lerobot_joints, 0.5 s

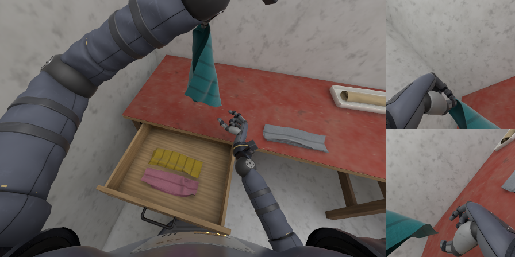R joints -9 10 -16 106 -74 -15 172, 547 -139 921, 76 65 3, 65 -76 0, 32, tips 15 14 125, 15 79 125, 7 44 74, -10 40 66, -21 39 60. L joints 88 8 -61 104 20 -106 65, 583 -28 1260, 53 1 -85, -85 -2 -53, 0, tips 16 -43 124, 17 -53 125, 6 -45 63, -10 -43 56, -22 -42 51. Torso joints 723. Base. Head 0 54. Camera 123 0 1425, 58 0 -81, 0 -100 0
{"right_j1.pos": -9.4, "right_j2.pos": 10.5, "right_j3.pos": -16.0, "right_j4.pos": 105.9, "right_j5.pos": -73.5, "right_j6.pos": -14.9, "right_j7.pos": 171.5, "right_grip.pos": 34, "right_thumb_x.pos": 15.0, "right_thumb_y.pos": 14.2, "right_thumb_z.pos": 124.6, "right_index_x.pos": 15.3, "right_index_y.pos": 79.4, "right_index_z.pos": 125.5, "right_middle_x.pos": 6.5, "right_middle_y.pos": 43.9, "right_middle_z.pos": 74.5, "right_ring_x.pos": -9.9, "right_ring_y.pos": 40.1, "right_ring_z.pos": 66.2, "right_little_x.pos": -21.2, "right_little_y.pos": 39.0, "right_little_z.pos": 59.9, "left_j1.pos": 87.5, "left_j2.pos": 8.4, "left_j3.pos": -60.8, "left_j4.pos": 103.9, "left_j5.pos": 20.4, "left_j6.pos": -105.8, "left_j7.pos": 64.9, "left_grip.pos": 0, "left_thumb_x.pos": 15.6, "left_thumb_y.pos": -42.6, "left_thumb_z.pos": 124.2, "left_index_x.pos": 16.8, "left_index_y.pos": -52.7, "left_index_z.pos": 125.2, "left_middle_x.pos": 6.4, "left_middle_y.pos": -45.1, "left_middle_z.pos": 62.7, "left_ring_x.pos": -9.9, "left_ring_y.pos": -42.7, "left_ring_z.pos": 56.1, "left_little_x.pos": -21.9, "left_little_y.pos": -41.8, "left_little_z.pos": 50.7, "t1.pos": 722.7, "forward.pos": 0.0, "left.pos": 0.0, "turn_left.pos": 0.0, "pan.pos": 0.0, "tilt.pos": 54.3}

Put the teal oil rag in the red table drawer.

{"right_j1.pos": -5.1, "right_j2.pos": 8.6, "right_j3.pos": -18.0, "right_j4.pos": 102.5, "right_j5.pos": -71.5, "right_j6.pos": -16.3, "right_j7.pos": 168.5, "right_grip.pos": 22, "right_thumb_x.pos": 15.1, "right_thumb_y.pos": 22.0, "right_thumb_z.pos": 123.6, "right_index_x.pos": 15.3, "right_index_y.pos": 72.5, "right_index_z.pos": 125.5, "right_middle_x.pos": 6.1, "right_middle_y.pos": 43.8, "right_middle_z.pos": 73.7, "right_ring_x.pos": -9.9, "right_ring_y.pos": 40.2, "right_ring_z.pos": 66.6, "right_little_x.pos": -20.5, "right_little_y.pos": 39.1, "right_little_z.pos": 59.9, "left_j1.pos": 87.5, "left_j2.pos": 8.4, "left_j3.pos": -60.8, "left_j4.pos": 103.9, "left_j5.pos": 20.4, "left_j6.pos": -105.8, "left_j7.pos": 64.9, "left_grip.pos": 0, "left_thumb_x.pos": 17.8, "left_thumb_y.pos": -68.0, "left_thumb_z.pos": 112.0, "left_index_x.pos": 20.8, "left_index_y.pos": -27.4, "left_index_z.pos": 112.3, "left_middle_x.pos": 6.4, "left_middle_y.pos": -45.2, "left_middle_z.pos": 62.6, "left_ring_x.pos": -10.0, "left_ring_y.pos": -42.9, "left_ring_z.pos": 55.9, "left_little_x.pos": -21.5, "left_little_y.pos": -41.9, "left_little_z.pos": 50.7, "t1.pos": 722.7, "forward.pos": 0.0, "left.pos": 0.0, "turn_left.pos": 0.0, "pan.pos": -0.1, "tilt.pos": 54.3}
